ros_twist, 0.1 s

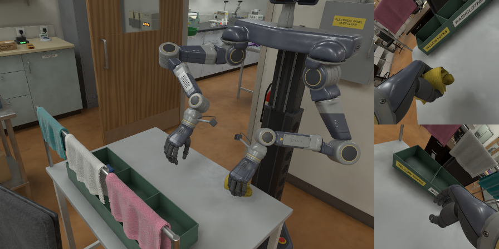R 511 -89 154, 0 0 -100, 100 4 0, 34, tips 14 23 125, 21 71 126, 4 72 125, -12 72 122, -28 74 109. L 409 125 74, 1 0 -100, -100 4 -1, 17, tips 15 -26 125, 21 -57 126, 4 -58 125, -13 -52 122, -28 -54 109. Base. Camera 1141 589 794, -62 -63 -46, -73 68 4

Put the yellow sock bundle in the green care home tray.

right_twist: {linear: {x: 0.000, y: 0.000, z: 0.000}, angular: {x: 0.00, y: 0.00, z: 0.00}}
right_gripper: {position: 0.034}
right_thumb: {thumb_x: 0.000, thumb_y: 0.000, thumb_z: 0.000}
right_index: {index_x: 0.000, index_y: 0.000, index_z: 0.000}
right_middle: {middle_x: 0.000, middle_y: 0.000, middle_z: 0.000}
right_ring: {ring_x: 0.000, ring_y: 0.000, ring_z: 0.000}
right_little: {little_x: 0.000, little_y: 0.000, little_z: 0.000}
left_twist: {linear: {x: 0.067, y: -0.020, z: 0.095}, angular: {x: -0.01, y: -0.07, z: 0.00}}
left_gripper: {position: 0.001}
left_thumb: {thumb_x: 0.000, thumb_y: 0.000, thumb_z: 0.000}
left_index: {index_x: 0.001, index_y: 0.011, index_z: -0.004}
left_middle: {middle_x: 0.000, middle_y: 0.000, middle_z: 0.000}
left_ring: {ring_x: 0.000, ring_y: 0.000, ring_z: 0.000}
left_little: {little_x: 0.000, little_y: 0.000, little_z: 0.000}
cmd_vel: {linear: {x: 0.000, y: 0.000}, angular: {z: 0.00}}
